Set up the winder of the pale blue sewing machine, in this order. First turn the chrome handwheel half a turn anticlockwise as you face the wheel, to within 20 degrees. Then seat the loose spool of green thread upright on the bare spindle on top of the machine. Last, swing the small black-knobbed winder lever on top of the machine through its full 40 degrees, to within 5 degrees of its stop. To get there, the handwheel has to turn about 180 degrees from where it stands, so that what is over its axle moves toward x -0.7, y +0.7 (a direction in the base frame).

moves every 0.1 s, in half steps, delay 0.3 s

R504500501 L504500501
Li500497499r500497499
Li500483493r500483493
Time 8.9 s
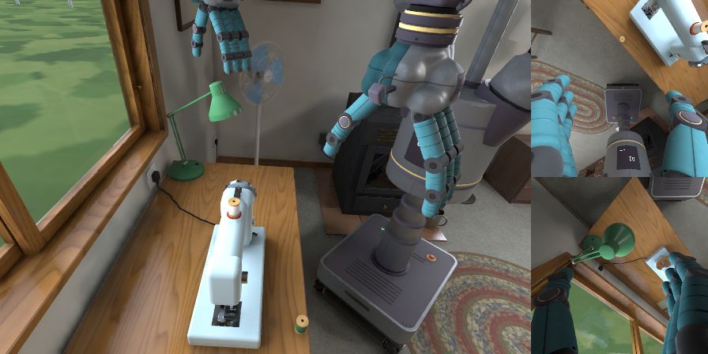C535 R464554507500600499568499427202t500381732i537616735m500616735r463616735e567442549 L564573375500600500431500573202t500620732i537383734m500383734r463383734e655438424

R506500499 Li500472487r500472487
Li500463478r500463478
hold
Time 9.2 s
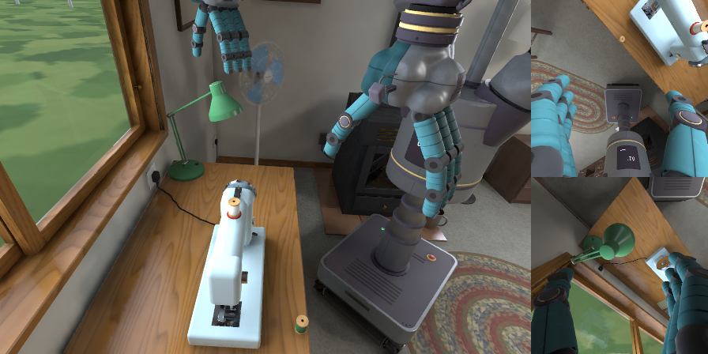C535 R464554507501600499568499427202t500381732i537616735m500616735r463616735e567442549 L564573375500600500431500573202t500620732i537382734m500383734r463382734e655438424

Li500480484r500480484
hold
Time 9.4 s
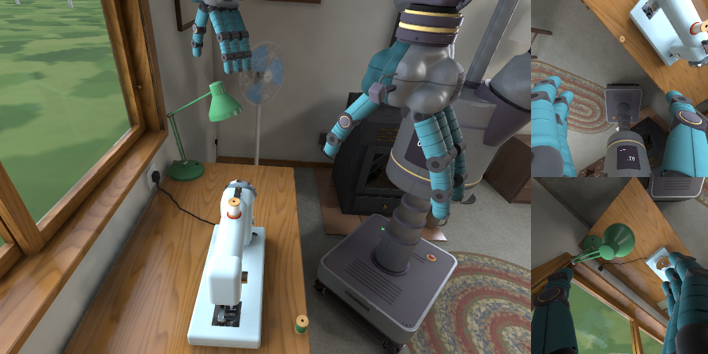C535 R464554507501600499568499427202t500381732i537616735m500616735r463616735e567442549 L564573375500600500431500573202t500620732i537368728m500383734r463368728e655438424

hold
R506500499 L506502499t500499500m500501500
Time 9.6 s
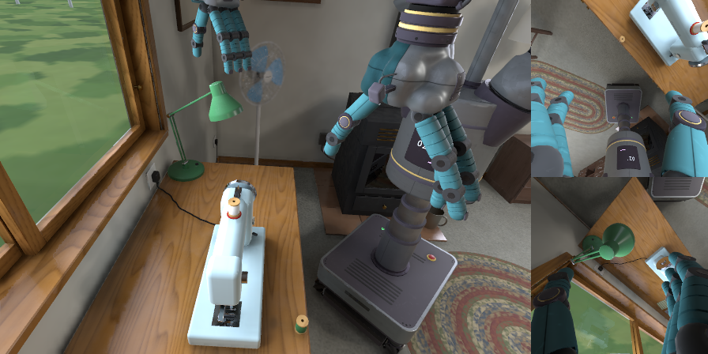C535 R464554507501600500568499427202t500381732i537616735m500616735r463616735e567442549 L564573375500600500431500573202t500620732i537344713m500383734r463344713e655438424

R518506494497506500500t500506500i500494500m500494500r500494500 L502510497t500494500m500506500
R534512483492514497500t500511500i500489500m500489500r500489500 L499520494499500502500t500488500m500512500
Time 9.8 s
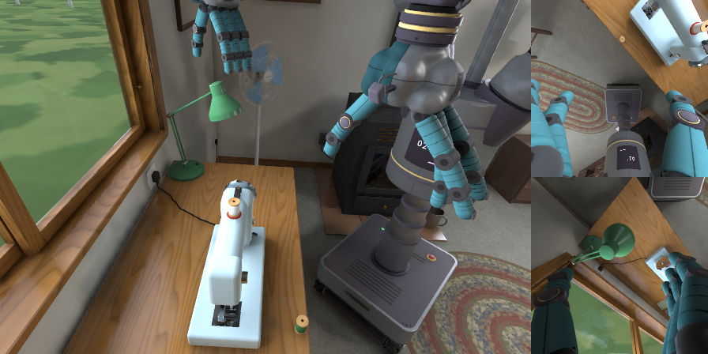C535 R464554507501600500568499427202t500381732i537616735m500616735r463616735e567442549 L564573375500600500431500573202t500620732i537338708m500383734r463338708e655438424

R563526468487528495500t500511500i500489500m500489500r500489500 L495538493498502503500t500489500m500512500
R588536452479540491500t500509499i500489499m500489499r500489499 L495552491496502505500t500490500m500511500
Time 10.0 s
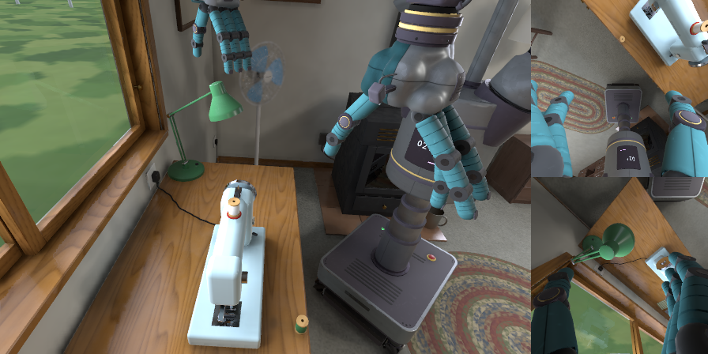C535 R464554507501600500568499427202t500381732i537616735m500616735r463616735e567442549 L564573375500600500431500573202t500619732i537336706m500383735r463336706e655438424

R606548443474552487500t500507499i500489499m500489499r500489499 L493564489498504506500t500493500m500511500
R607554441470556484500t500506500i500489500m500489500r500489500 L491564488497504508500t500494500m500511500
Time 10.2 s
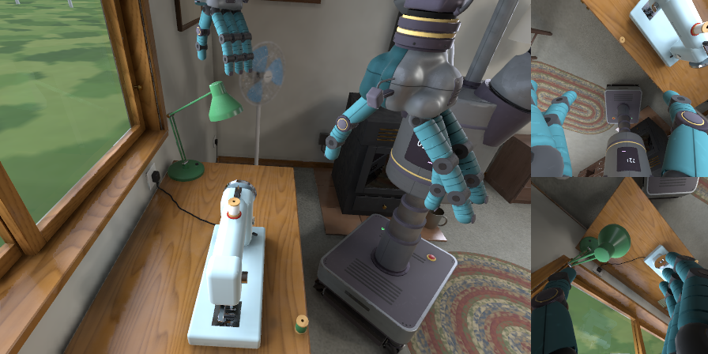C535 R468556505502600496563496423190t500389732i537608735m500608735r463608735e568441550 L563575375499600499431500573190t500611732i537336706m500393735r463336706e654439423

R600562441466560481500t500507500i500488500m500488500r500488500 L489566489495504506500t500494500m500511500
R593568443464562477500t500508500i500487500m500487500r500487500 L489566489494502508500t500493499m500511500
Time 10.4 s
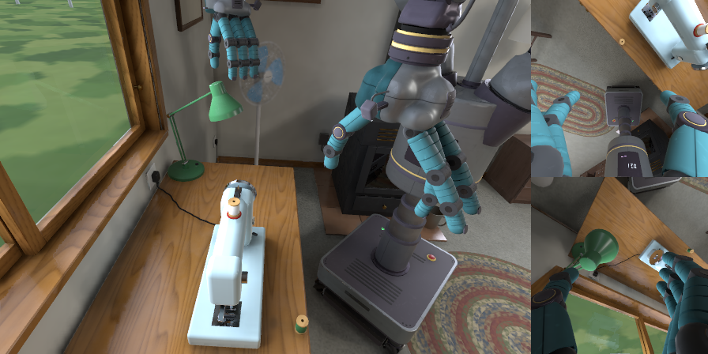C535 R477561499503599489550489414179t500394732i537601735m500601735r463601735e572437552 L562581374499600499432500573178t500606732i537336706m500399735r463336706e652441423

R580570446461562475500t500508500i500488500m500488500r500488500 L489566489494502508500t500492499m500511500
R571570449460560474500t500509500i500495500m500495500r500495500 L490564487493502509500t500492499m500511500
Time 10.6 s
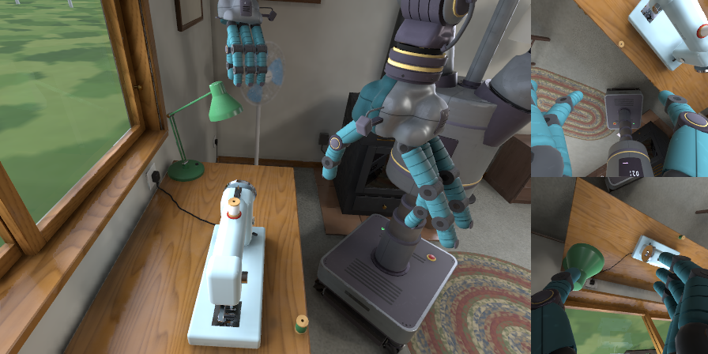C535 R487567493505598478530478407168t500397732i537594734m500594734r463594734e576434555 L560588372497600498434499575168t500602733i537336706m500406735r463336706e650444421

R557570456457558474500t500509499i500496500m500496500r500496500 L490564487493504509500t500492500m500512500
R545570462455554473500t500510500i500498500m500498500r500498500 L491564488493504509500t500491500m500512500
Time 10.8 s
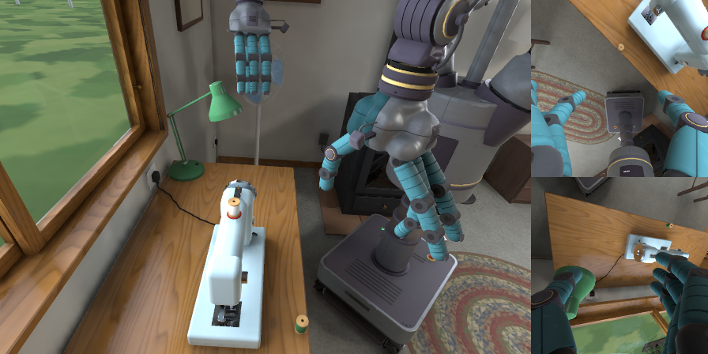C535 R496573487505594466507466406155t500402732i537586734m500586734r463586734e579432558 L559594371495600496434499575157t500598732i537336706m500413735r463336706e648446420

R533568470454550471500t500501500 L490564490493502509500t500491500m500512500
R524564473454546471500t500501500 L490562490493502509500t500490500m500512500
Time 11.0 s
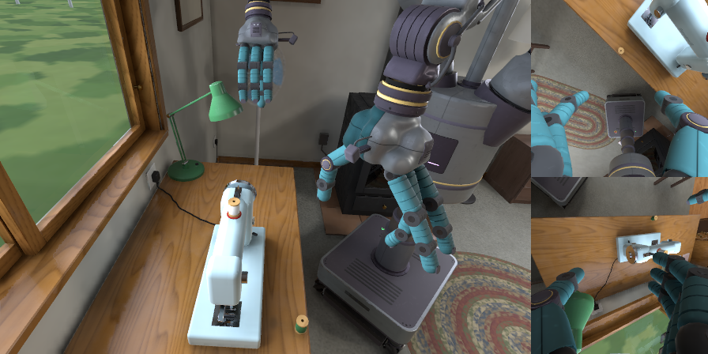C535 R502580481504588453484455412147t500407732i537582734m500582734r463582734e579433561 L557601370493600494435499576145t500593732i537336706m500420735r463336706e646449419

R518562476453542473500t500504500 L490560490493502509500t500490500m500512500
R514562475451540472500t500509500i500496500m500496500r500496500 L493560489493504509500t500490500m500512500
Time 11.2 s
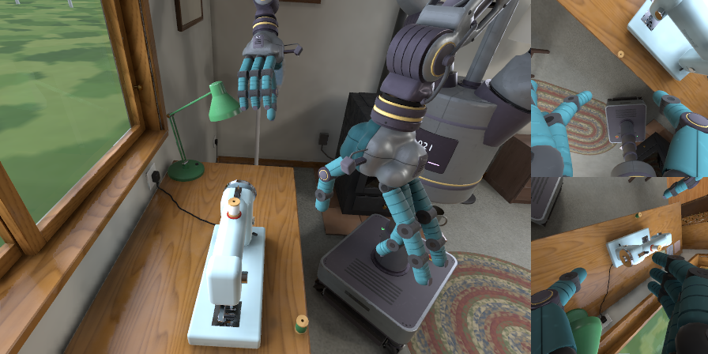C535 R506587477502580441463445425140t500412732i537581734m500581734r463581734e576436566 L556607368490599493436499577133t500589732i537336706m500427735r463336706e644452418

R509562479449538471500t500505500i500499500m500499500r500499500 L493560489491504511500t500490500m500511500
R505560481448536469500i500501500m500501500r500501500e428650579 L492560491491502511500t500490500m500505500
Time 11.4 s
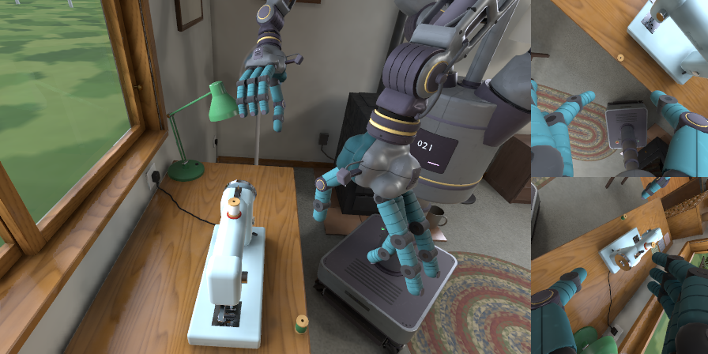C535 R508593473499571429447440440141t500411732i537580734m500580734r463581734e571442572 L554613367488599491437500578121t500583732i537336706m500434735r463336706e641455418

R501558483449534468500i500502500m500502500r500502500 L490558490493502509500t500490500m500504500
R496558482450532466500 L490558490493502509500t500489500
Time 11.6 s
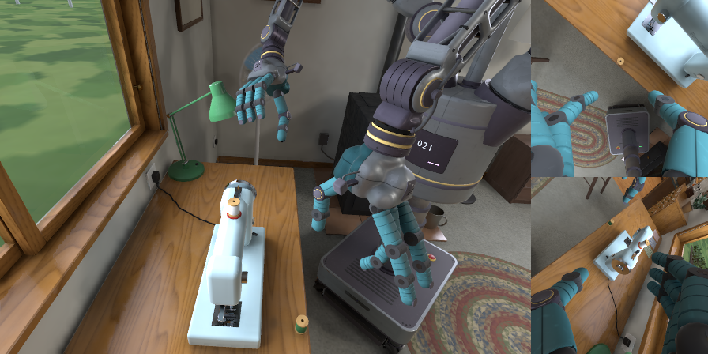C535 R509597471497562422437438453137t500415732i537580734m500580734r463580734e565452580 L553618366486598489438500578111t500579732i537336706m500440735r463336706e639458417

R494558482451528465500 L491558488491504508500t500488500
R492558484451524465500 L493558492491504508500t500488500
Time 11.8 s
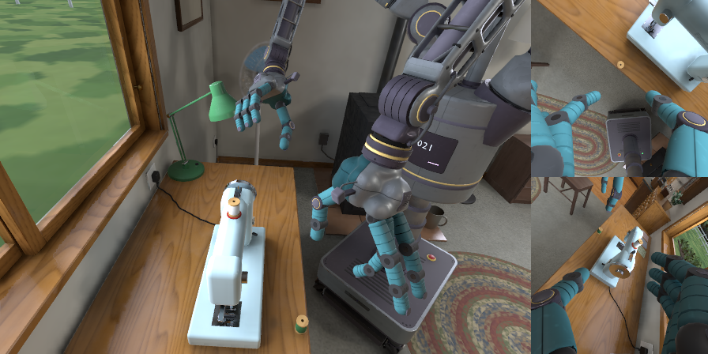C535 R509603469493549413425440472133t500417732i537579734m500579734r463579734e558466589 L552624365483598487439500579100t500574732i537336706m500445735r463336706e637460416

R491560483451520462500 L492556491493502509500t500496500i500501502m500508499r500501502
R485564480452518455500 L493560489493502509500t500499500i500499500m500501500r500499500
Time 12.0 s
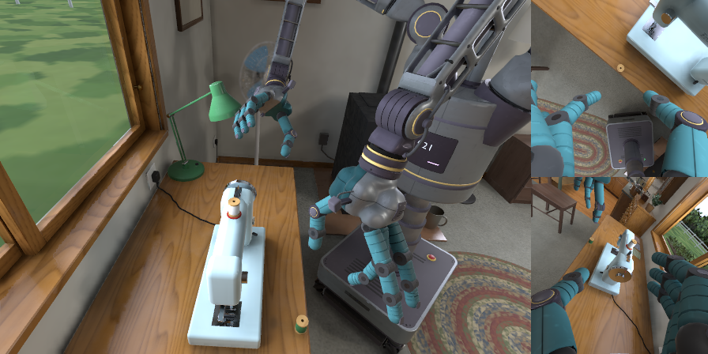C535 R508608467488536407416447490135t500417732i537580734m500580734r463580734e553481595 L550630364480597485439500580094t500568732i537336706m500446735r463336706e635464416

R480566480452514447500 L493562487493502509500t500499500m500501500
R473568479453510440500 L491564488491504508500t500496500m500497500
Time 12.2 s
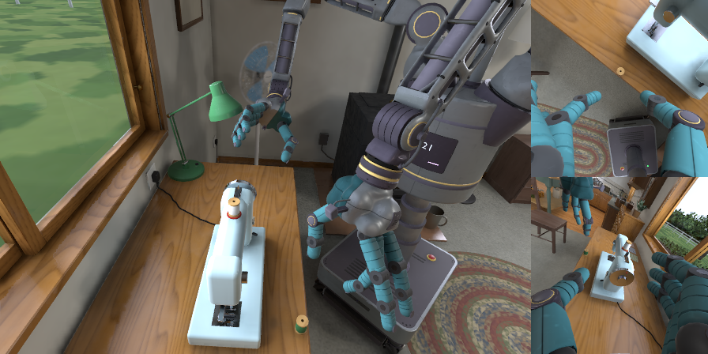C535 R507614464484519403408461508135t500417732i537580734m500580734r463580734e549497599 L549637363477596482441501581084t500559732i537336706m500447735r463336706e632468416

R470570479455504437500 L490564490491504508500m500498500
R466568481460498431500 L489564491492504507500t500497500
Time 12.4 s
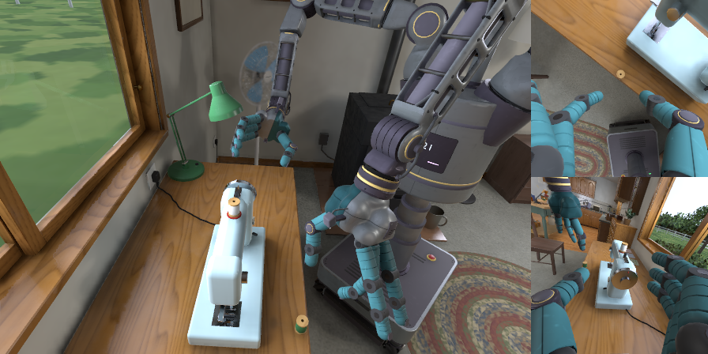C535 R506618463482509402405474515135t500417732i537580734m500580734r463580734e546515600 L548641362475595480441501581080t500559732i537335706m500451734r463335706e630472415

R465562480467492426500 L490562490492504507500i500499499r500499499
R464552482479488423500 L493554492495502506500
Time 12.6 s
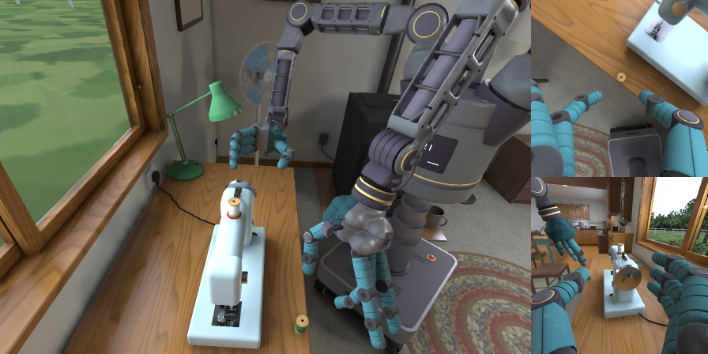C535 R502626460480494402402504520135t500417732i537580734m500580734r463580734e545531598 L546649360472593478443502582081t500558732i537337707m500449735r463337707e627476415

R468544483488484425500 L497546495495502506500
R471532485498480428500 L497530495i500498498r500498498
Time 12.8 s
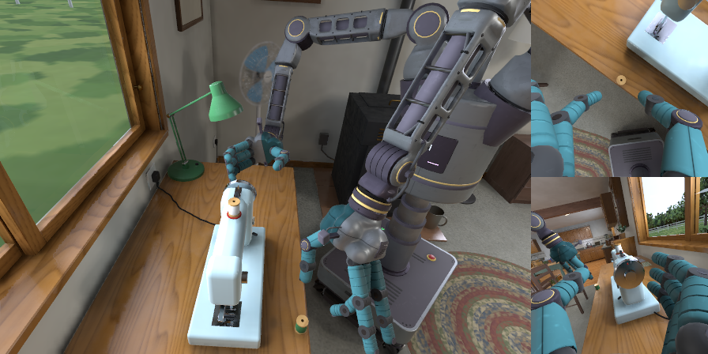C535 R498633458480486403406531515135t500417732i537580734m500580734r463580734e544545593 L544656359470592476444503583080t500556732i537337708m500448735r463337708e625482415

R477524487505478428500 L500520497
R481512488512480439500 L501510498499500502500
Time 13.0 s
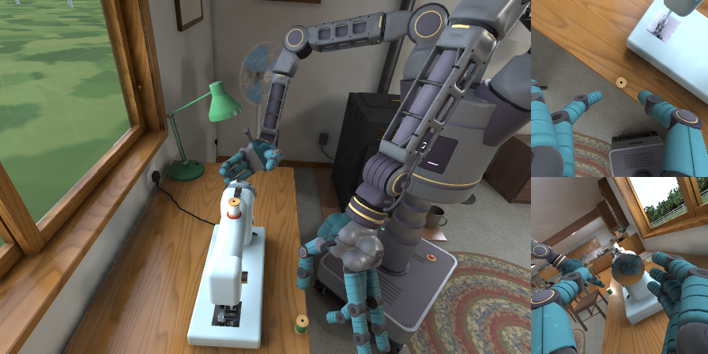C535 R494638456483484403418556505135t500417732i537580734m500580734r463580734e543553586 L543661358468591475444503583080t500556732i537337708m500448735r463337708e623487415

R490504490515484451500
R496500492515490468500 Li500497497r500497497
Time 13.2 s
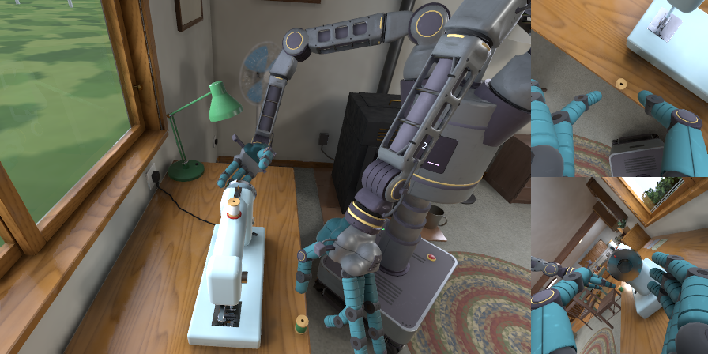C535 R492641455488487402435576498135t500417732i537580734m500580734r463580734e541555581 L543664358467591474445504583080t500556732i537338708m500448735r463338708e622490415

R500500497512494481500
R503502500507498491500
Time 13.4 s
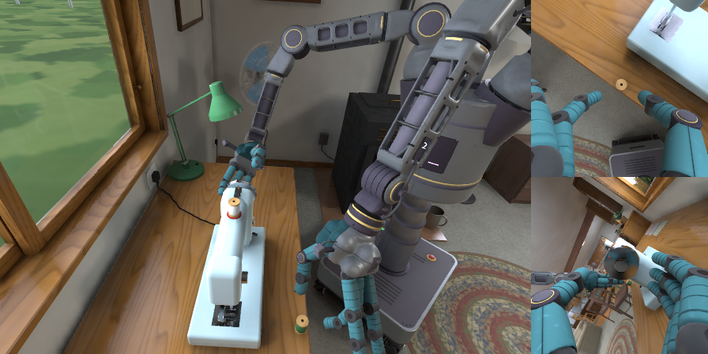C535 R490642454494493400453588496135t500417732i537580734m500580734r463580734e539551576 L543665358467591474445504583080t500556732i537338709m500448735r463338709e621491414

Lr500496496
Li500496496
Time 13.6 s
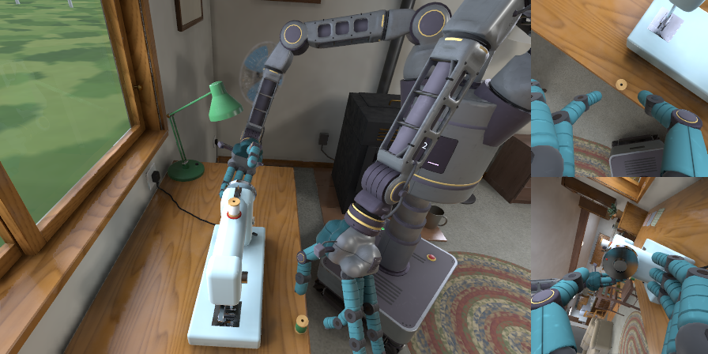C535 R490642453497498400463593499135t500417732i537580734m500580734r463580734e537547573 L543665358466590474445504583080t500556732i537338709m500448735r463338709e621491415

hold
hold
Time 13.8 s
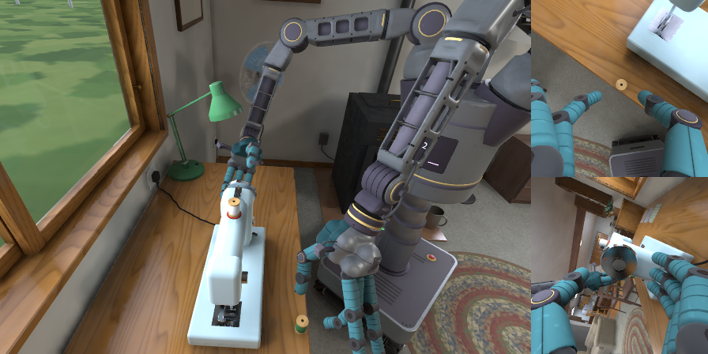C535 R490643453497500400466594501135t500417732i537580734m500580734r463580734e537545572 L543665358466590474445504583080t500556732i537339709m500448735r463339709e621491415

hold
hold
R506498499 L506500499
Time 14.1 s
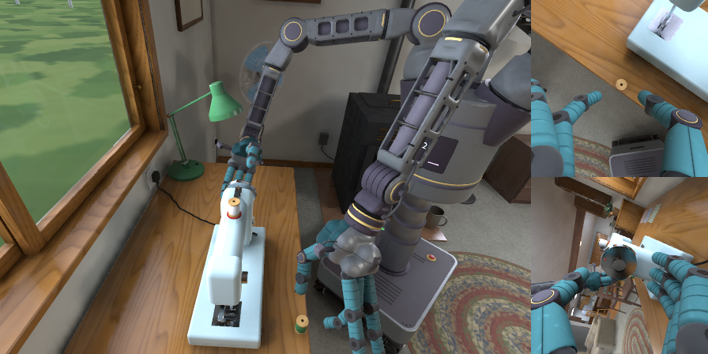C535 R490643453497500400466594501135t500417732i537580734m500580734r463580734e537544572 L543665358467591474445504583080t500556732i537339710m500448735r463339709e621491415

hold
R506500499
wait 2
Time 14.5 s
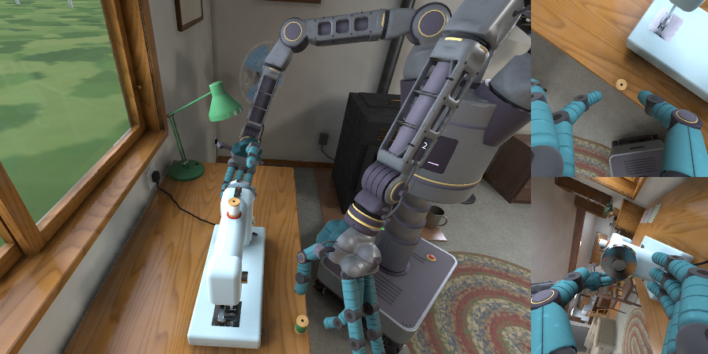C535 R490643453497500400466594501135t500417732i537580734m500580734r463580734e537544572 L543665358467591474445504583080t500556732i537339710m500448735r463339709e621491415

hold
R503498490t500505500i500496500m500496500r500496500 L497512498t500496500i500497497m500504500r500497497
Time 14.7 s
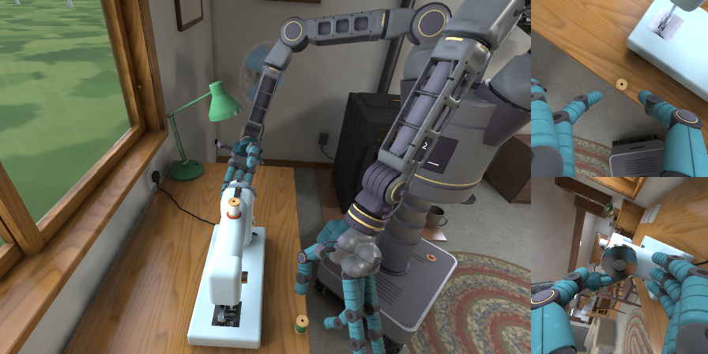C535 R490642453497500400466594501135t500417732i537580734m500580734r463580734e537544572 L543664358466590474445504583080t500556732i537339710m500448735r463339709e621491415

R502498478t500506500i500490500m500490500r500490500 L489524494t500490500m500509500
R502500461i500495500m500495500r500495500 L480542490t500488500m500512500
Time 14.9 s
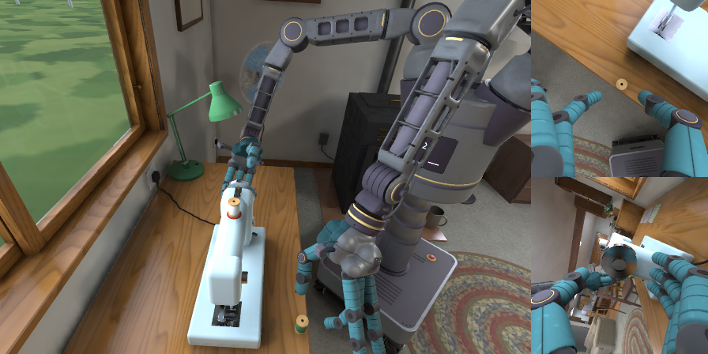C535 R490643453497500400466594501135t500417732i537580734m500580734r463580734e537544572 L543665358467590474445504583080t500556732i537339710m500448735r463339709e621491415

R501502453i500495500m500495500r500495500 L474550487499502502500t500487500m500512500
R501500453i500496500m500496500r500496500 L479554488t500497499m500504499
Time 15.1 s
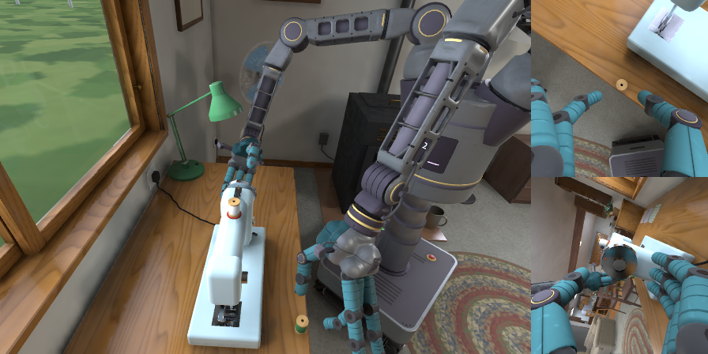C535 R490643453497500400466594501134t500418732i537580734m500580734r463580734e537544572 L543665357466590474445504583079t500555732i537339710m500448735r463339710e621492414

R500498462 L486548492t500488497i500499499m500516496r500499499
R504498472t500503500 L492532494499500502500t500496500i500495496m500503500r500496496
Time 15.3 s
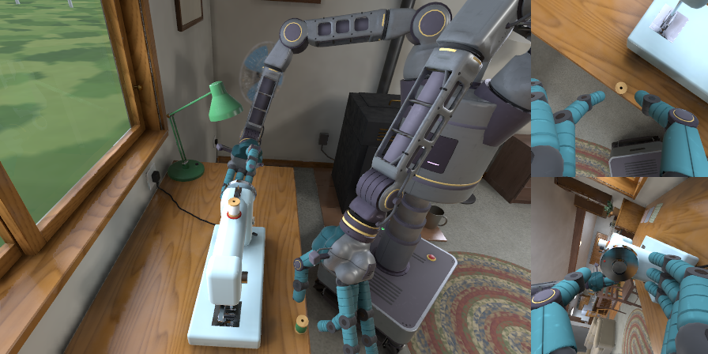C535 R490643449497500400466594501123t500422732i537573734m500573734r463573734e536545570 L541669356467591474445504583065t500549732i537340711m500455735r463340710e620496414

R504500482t500504500i500499500m500499500r500499500 L495520496t500491498i500497497m500511498r500498498
R503500492t500504500 Lt500501501i500495495m500496502r500494495
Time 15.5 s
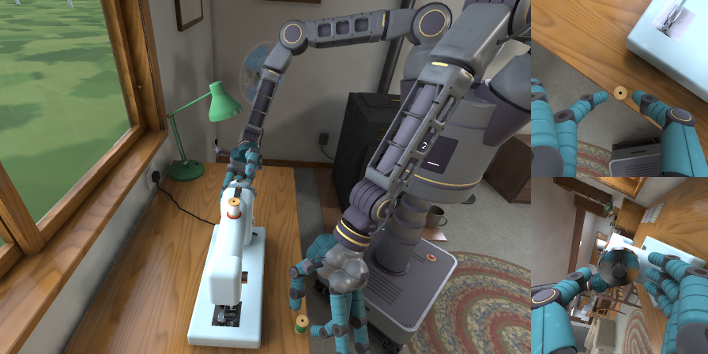C535 R490643443497500400466594501121t500422732i537571734m500571734r463571734e536546567 L538676355467591474446504584054t500543732i537341711m500461734r463340711e619503413

Rt500501500i500499500m500499500r500499500 Lt500501501
Rt500505500i500497500m500497500r500497500
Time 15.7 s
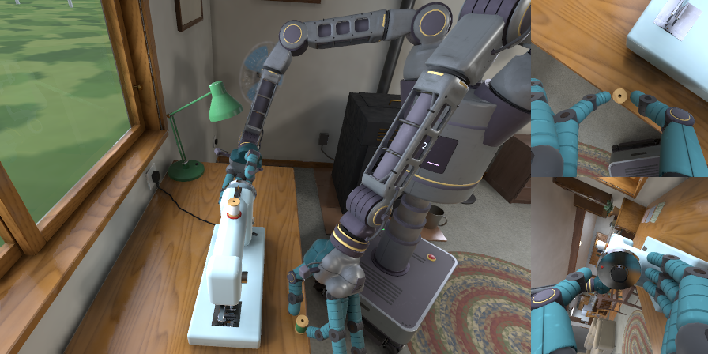C535 R490643440497500400466594501118t500423732i537570734m500570734r463570734e536546566 L536679354467591474446504584042t500538731i537340710m500468733r463342712e618507412

R504500501t500501500i500499500m500499500r500499500 Lr500496496
Rt500502500i500501500m500501500r500501500
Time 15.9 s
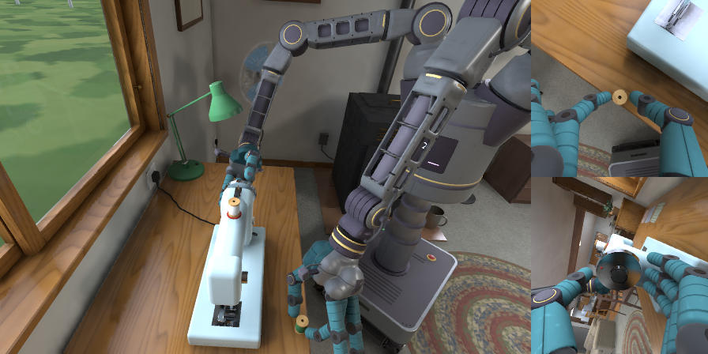C535 R490643440497500400466594501116t500426732i537570734m500570734r463570734e536546565 L536680354467591474445504584040t500537731i537338708m500468733r463341711e618509413

Rt500504500i500495500m500495500r500495500 Lt500495500m500505500
Rt500510500i500489500m500489500r500489500 Lt500489500m500511500r500497497
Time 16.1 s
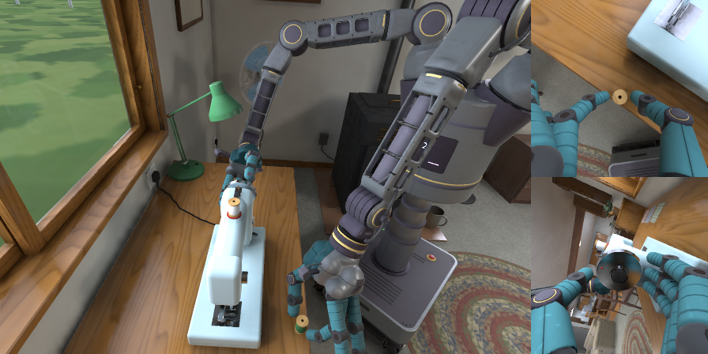C535 R490643440497500400466594501113t500427732i537569734m500569734r463569734e536546565 L536679354467591474445504584045t500539732i537336707m500465734r463338709e618508413

Rt500512500i500488500m500488500r500488500 Lt500488500m500511500
Rt500512500i500489500m500489500r500489500 Lt500488500m500511500
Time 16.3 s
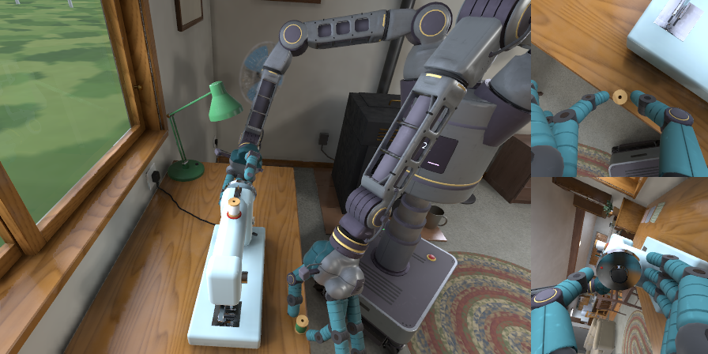C535 R490643440497500400466594501113t500428732i537569734m500569734r463569734e536546565 L536679354467591474445504584046t500539732i537336707m500465734r463339710e618508413

Rt500499500i500495500m500501500r500495500 Lt500497499i500501501m500504499r500496497
Rt500502500i500499500m500499500r500499500 Lt500494497i500507506m500510496r500501500
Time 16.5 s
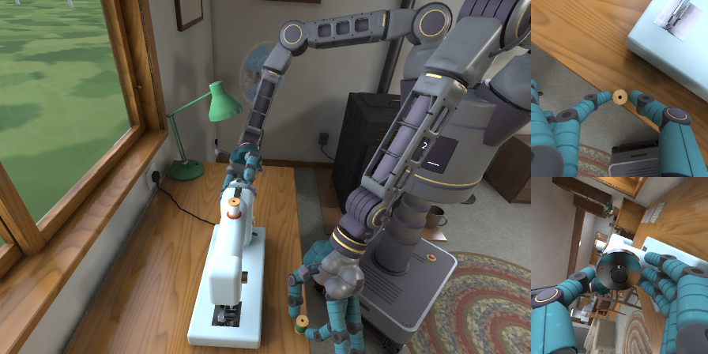C535 R490643440497500400466594501101t500433732i537562734m500562734r463562734e536546565 L536679354467591474445504584033t500533732i537336707m500471734r463340711e618508413

Rt500506499i500499500m500496500r500499500 Lt500491496i500510508m500517493r500506505
Rt500512498i500497499m500493499r500497499 Lt500489496i500510508m500517493r500510508
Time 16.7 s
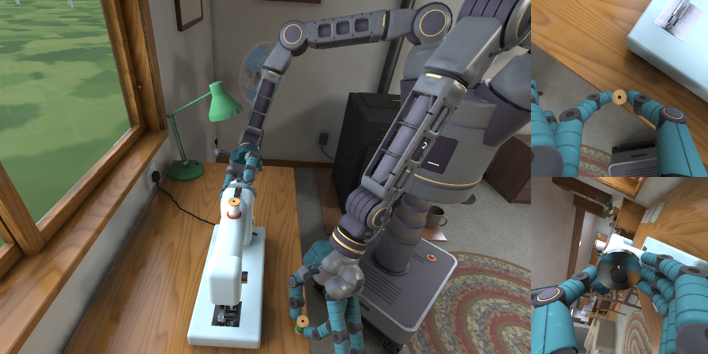C535 R490643440497500400466594501096t500436732i537556734m500561735r463556734e536546565 L536679354467591474445504584024t500528732i537336707m500475735r463340711e618508413

Rt500514498i500496499m500492499r500496499 Lt500489496i500510508m500518493r500510508
Rt500514498i500495499m500490499r500495499 Li500510507m500517494r500510508
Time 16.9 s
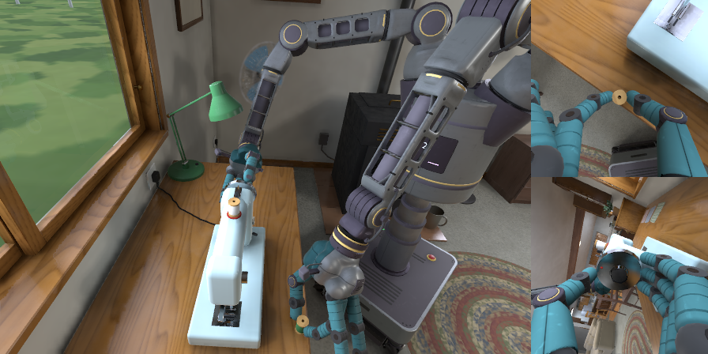C535 R490643440497500400466594501098t500435732i537555735m500561735r463556734e536546565 L536679354467591474445504584024t500528731i537340710m500476734r463340711e618508413

R503500500501500506500i500496500m500489499r500496500 L502494501i500511507r500511507
R503502500501500518500t500513499i500496500m500488499r500497500 L502480501i500511507r500511507
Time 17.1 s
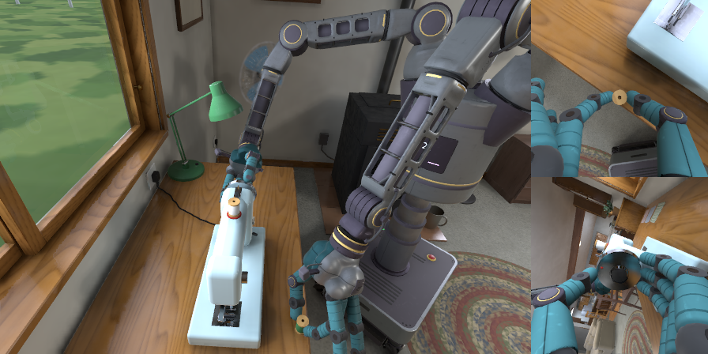C535 R490643440497500400466594501095t500437732i537554734m500561735r463554734e536546565 L536679354467591474446504584023t500527731i537346715m500477734r463346716e618508413

R503502500502500537500t500514499r500498500 L499454507i500511507r500507504
R503502500502500560500 L498426516i500511506r500509505
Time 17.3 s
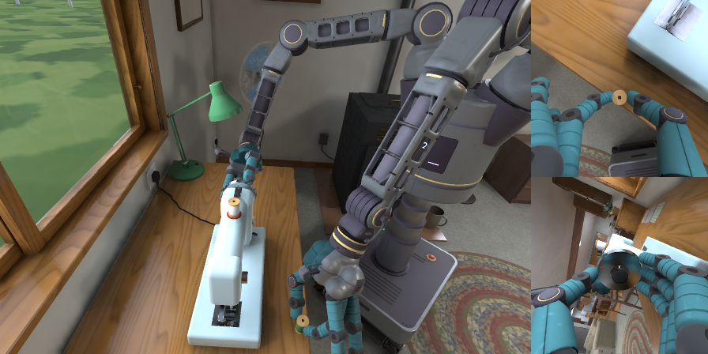C535 R490642440497500400466594501095t500438732i537552734m500561735r463551733e536546565 L536679354467591474446504584022t500527731i537353720m500477734r463352720e618508413

R503502500502500575500 L492408529i500511506r500508504
R503502500503500584500 L491402541500502497500i500510505r500508504
